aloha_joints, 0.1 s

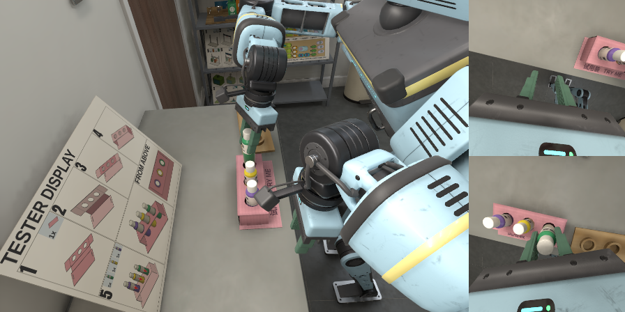R joints 131 10 -90 107 84 -84 71, 448 51 124, 24 11 -97, 44 -90 1, 31. L joints -33 100 81 141 97 -92 63, 362 320 141, 15 0 -99, 3 -100 0, 36. Torso joints 322. Base. Camera 437 568 594, 7 -71 -70, -100 -1 -9
[-0.581, 1.754, 1.421, 2.461, 1.687, -1.608, 1.103, 0.33, 2.294, 0.175, -1.569, 1.869, 1.469, -1.473, 1.246, 0.28, 0.322, 0.000, 0.000, 0.000]

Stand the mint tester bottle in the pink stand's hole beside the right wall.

[-0.581, 1.753, 1.421, 2.461, 1.688, -1.608, 1.102, 0.33, 2.274, 0.175, -1.585, 1.874, 1.444, -1.461, 1.253, 0.21, 0.322, 0.000, 0.000, 0.000]
